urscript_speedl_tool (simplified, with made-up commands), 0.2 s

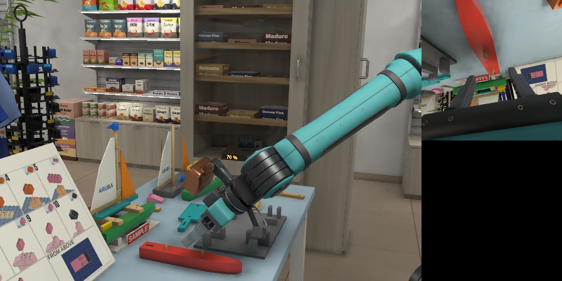R -31 422 961, -66 71 25, -36 0 -93, 62. Base. Camera 1258, 0 21 98, 100 -1 0

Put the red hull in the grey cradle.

speedl(in_tool([0.006, 0.002, 0.005, 0.00, 0.00, 0.00]), a=5)
rq_move(110)
set_base([0.000, 0.000, 0.00])
